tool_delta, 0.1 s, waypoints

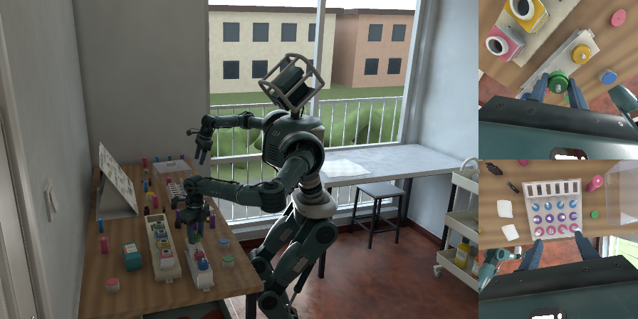R -202 653 1933, -26 96 1, -42 -13 90, 62. L -155 739 1293, 0 100 0, 64 0 77, 38. Base. Camera 853, 0 32 95, 100 -1 0

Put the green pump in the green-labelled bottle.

R500500500500500499500 L516502455500500473484
